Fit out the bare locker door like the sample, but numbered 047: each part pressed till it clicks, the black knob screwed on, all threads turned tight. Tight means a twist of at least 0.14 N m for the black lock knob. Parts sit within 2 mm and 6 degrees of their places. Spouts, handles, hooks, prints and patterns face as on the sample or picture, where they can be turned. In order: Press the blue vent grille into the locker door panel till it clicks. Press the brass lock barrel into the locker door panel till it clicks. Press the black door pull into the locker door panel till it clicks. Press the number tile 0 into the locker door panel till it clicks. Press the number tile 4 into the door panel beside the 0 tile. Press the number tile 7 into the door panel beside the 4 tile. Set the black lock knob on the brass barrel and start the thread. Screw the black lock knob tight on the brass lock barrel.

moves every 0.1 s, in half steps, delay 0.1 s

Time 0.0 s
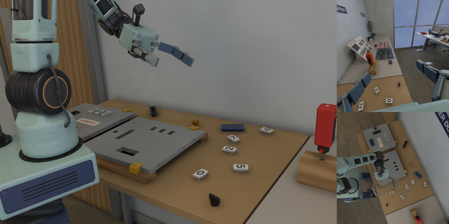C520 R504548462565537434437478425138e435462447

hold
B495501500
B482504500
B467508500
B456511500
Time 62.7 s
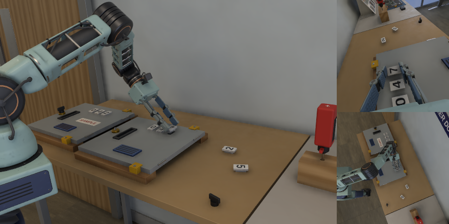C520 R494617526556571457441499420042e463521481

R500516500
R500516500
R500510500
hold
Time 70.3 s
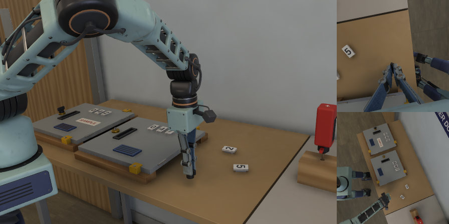C520 R506617450499600499452499412006e471503383

R434486591502456501500e519498549
R433484593502454501500e522500556
R432486592502454501500e521502560
R432488592500454500500e523506569
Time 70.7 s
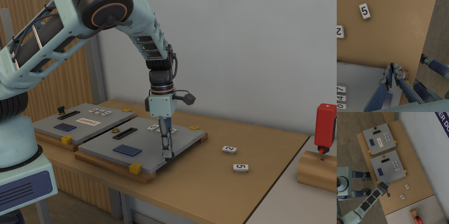C520 R489613472499600500488500401006e477501398

R430488593500454500500e522510575
R432488592501456503500e519512575
R429488592501456503500e517514583
R433490590502456501500e514516584
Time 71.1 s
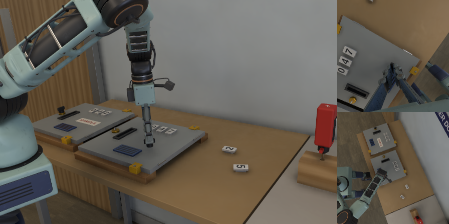C520 R474610492499600499522499403006e481504416

R432492592502456501500e509518588
R432492592502456501500e502520593
R432492592502456501500e496520594
R437492583502458501500e492520585
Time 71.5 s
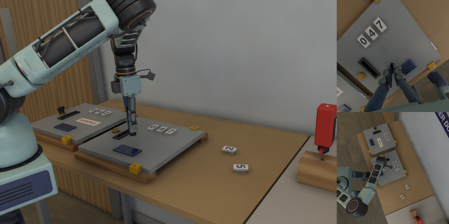C520 R459609512499600499553499415006e481508436

R441494576502462501500e490522581
R453498565501468498500e488522568
R461500551501474498500
R475502534502484501500
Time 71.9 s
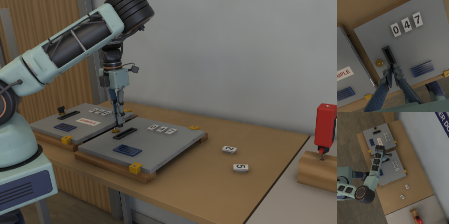C520 R448608526499600498573499431006e480511449

R483504520502490501500
R492508509
R498512503
hold
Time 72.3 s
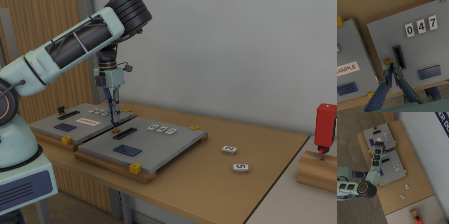C520 R444609531499600499578500438006e478513454

R502504501
hold
R500500500
hold
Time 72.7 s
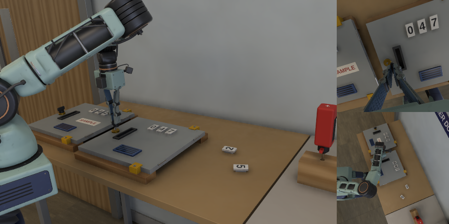C520 R444610532499600499578500438006e478514455

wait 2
R495502509
R491504518
R489508521
R491508518
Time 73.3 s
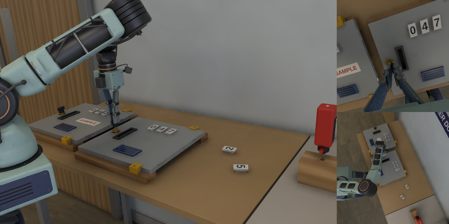C520 R443611535499600499578500438006e477515458

R494506513
R496506507
R498508503
R499510502
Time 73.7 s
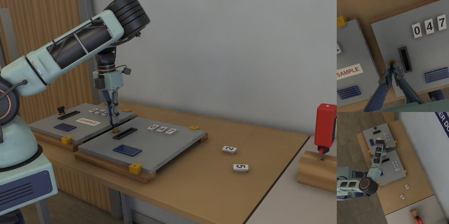C520 R442612536499600499578500438006e476516460

R500512500
R500514500
hold
hold
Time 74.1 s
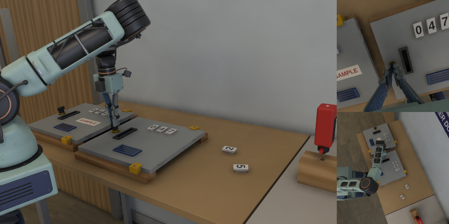C520 R442615536499600499578500438006e476517460

R500504500500544500500e497496501
R500504500500590500500
R500504500500610500500e485476505
R500504500500612500500
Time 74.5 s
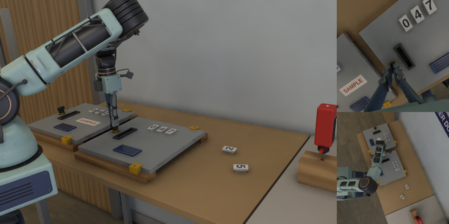C520 R442615536499600499537500407006e475513461

R500504500500612500500
R500504500500612500500e480474509
R500504500500612500500
R500504500499612502500
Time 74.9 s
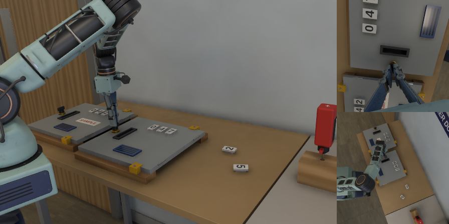C520 R442615536499600499466499406006e471508462

R500504500500614500500e473472509
R500504500500608500500
R500504500500582500500
R500504500500552500500
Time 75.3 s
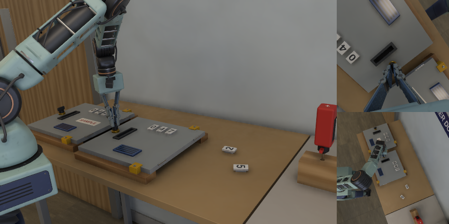C520 R442615536499600499407499463006e465501464

R500504500500542500500
R500504500500538500500
R500504500500538500500e495498504
R500504500499542502500
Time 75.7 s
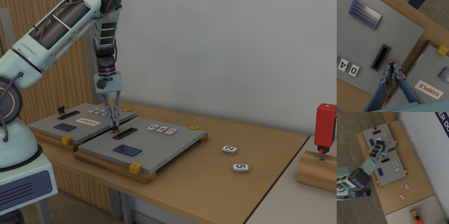C520 R442615536500600499400500492006e462499464

R500504500499568502500
R500504500500596500500
R500504500500610500500
R500504500500610500500e469480512
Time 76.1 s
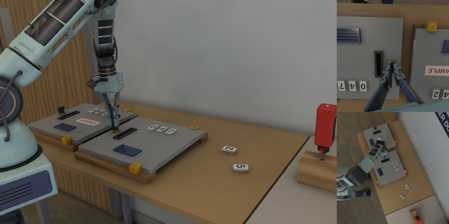C520 R442615536499600499415500552006e457494466

R500504500500612500500
R500504500500606500500
R500504500500582500500
R500504500500554500500
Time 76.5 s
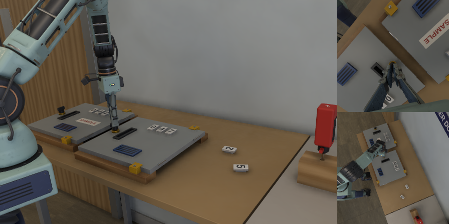C520 R442615536499600499471501596006e450490468

R500504500500542500500
R500504500500538500500
R500504500500536500500e493498503
R500504500500542500500
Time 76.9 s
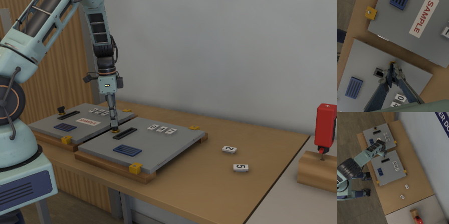C520 R442615536499600499497501600006e448489469

R500504500500568500500
R500504500500596500500
R500504500500608500500e468490511
R500504500500606500500
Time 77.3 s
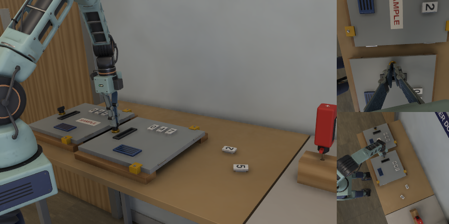C520 R442615536499600499559501580006e441487471

R500504500500582500500
R499504502500556500500
R499504502500540500500
R499504502500538500500
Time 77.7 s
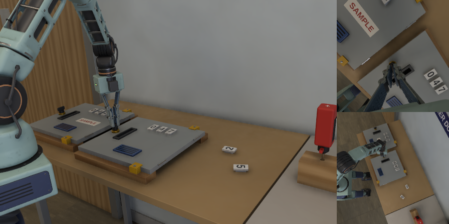C520 R442615536499600499590501544006e437485472

R500504500500538500500
R500504500500536500500
R499504502500536500500e478496510
R499504502500532500500
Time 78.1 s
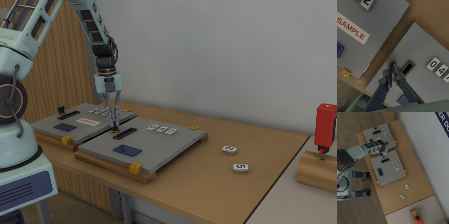C520 R442615536499600499598501519006e433485474

R499504502500520500500e481498507
hold
hold
hold
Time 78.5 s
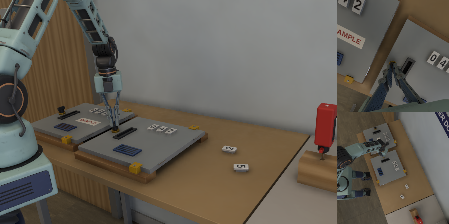C520 R442615536499600499599501510006e431484474

R500500500
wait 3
R500502500500488500538
R499502502500470500500e493500503
R499500502500440500500
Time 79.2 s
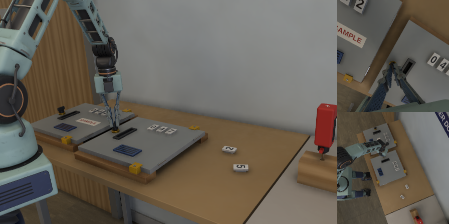C520 R442615536499600499599501517013e431484474

R499500502500410500500
R503500499500394500500
R501498498502392501500
R498500499502390501500e540508485
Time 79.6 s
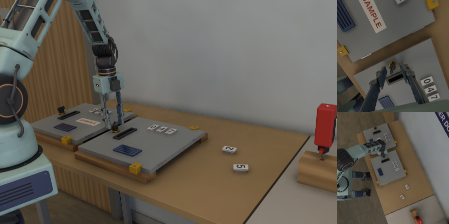C520 R442615536500600499567501574044e434485473

R500500500500390500500
R500500500500392500500
R500500500500390500500
R500500500500390500500e540516489
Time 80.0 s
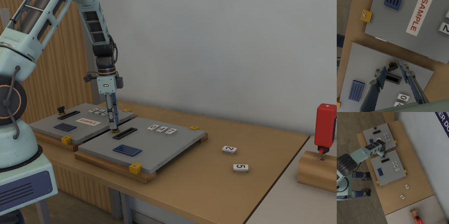C520 R442615536499600499492501600044e441486471

R500502500500392500500
R502500501500394500500
R500500500500392500500e540522489
R500500500500394500500
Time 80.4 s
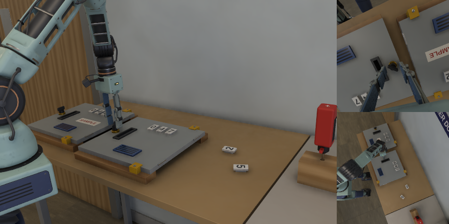C520 R442615536499600499422500562044e449490468

R501502498500390500500
R500500500500392500500
R500500500500392500500e536528492
R500500500500394500500
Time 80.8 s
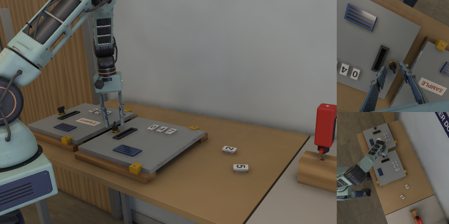C520 R442615536499600499401499486044e457494466

R500502500500390500500
R500500500498392499500e532532494
R500500500500392500500
R500500500499394502500
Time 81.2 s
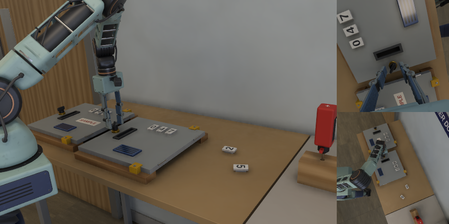C520 R442615536499600499451499413044e466502463

R500502500500390500500
R499502502500392500500e526534495
R500500500500392500500
R500500500500392500500
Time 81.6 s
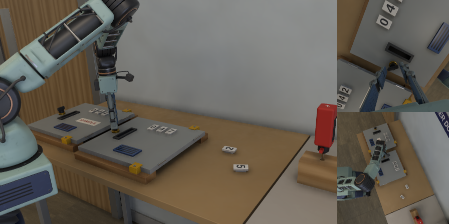C520 R442615537499600499531499405044e471509462

R500500500500392500500e520530494
R500500500500394500500
R500502500500398500460
R498500499500424500460e514522497
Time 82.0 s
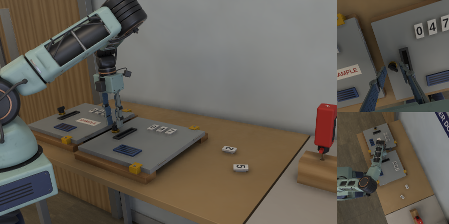C520 R442615537499600499589500455041e475515461

R500500500500454500460
R500500500499478502469
R500500500
hold
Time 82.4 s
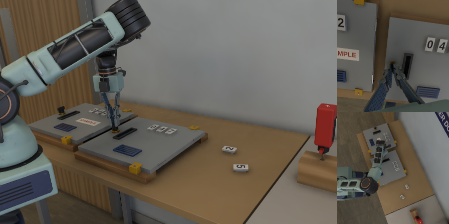C520 R442615537499600498597501476007e477517461

hold
R500500500500544500500
R500502500500588500500
R500502500501604498500e483474504
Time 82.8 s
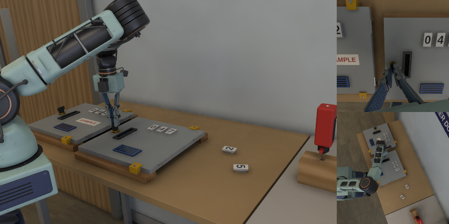C520 R442615537499600499589501455006e476516461

R500502500501604498500
R500504500500602500500
R500504500500604500500e481474507
R500504500498606499500
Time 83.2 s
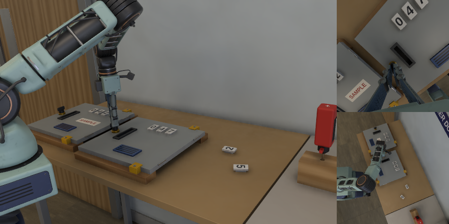C520 R442615536499600499532500405006e472510462

R500504500498606499500
R500504500498606499500e476474509
R500504500498604499500
R500504500498604499500
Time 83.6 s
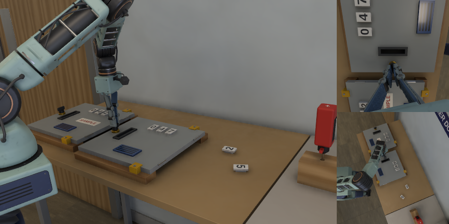C520 R442615536499600499456499410006e467504463

R499504502498606499500e470474510
R499504502498604499500
R499504502498604499500
R500504500498604499500e469478512
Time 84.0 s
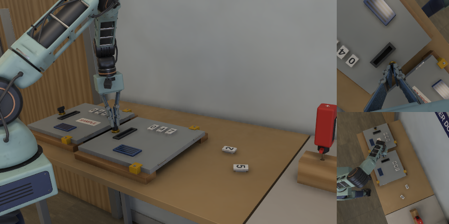C520 R442615536499600499403499477006e459496465

R500504500498606499500
R500504500500604500500
R499504502500606500500
R499504502497606501500e468486513
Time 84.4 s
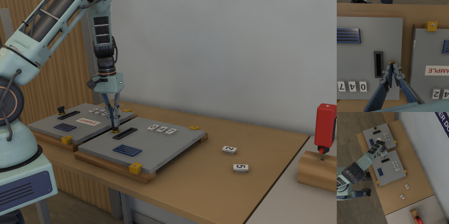C520 R442615536499600499416500554006e452491467

R500504500499598502500
R500504500500574500500
R500504500500548500500
R500504500500536500500
